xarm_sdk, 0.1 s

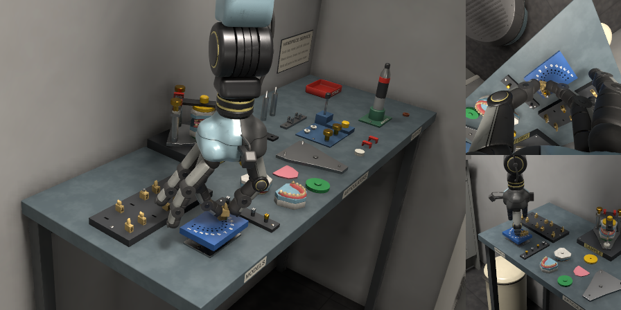R 482 310 71, 0 -1 -100, 41 91 -1, 9, tips 0 -18 175, 30 94 176, 0 14 177, -30 107 171. Camera -159 841 589, 68 -57 -45, -60 -79 9
arm.set_servo_cartesian([481.7, 309.6, 71.1, -179.7, 0.4, 155.8])
arm.set_gripper_position(52)
arm.move_thumb(0.0, -18.3, 175.2)
arm.move_index(30.3, 93.9, 176.0)
arm.move_middle(0.0, 14.3, 177.1)
arm.move_ring(-30.3, 106.8, 171.1)

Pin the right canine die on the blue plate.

arm.set_servo_cartesian([481.8, 308.8, 69.9, -179.7, 0.4, 155.8])
arm.set_gripper_position(0)
arm.move_thumb(0.0, -7.1, 170.9)
arm.move_index(30.3, 94.0, 175.9)
arm.move_middle(0.0, -2.7, 170.0)
arm.move_ring(-30.3, 108.2, 170.8)
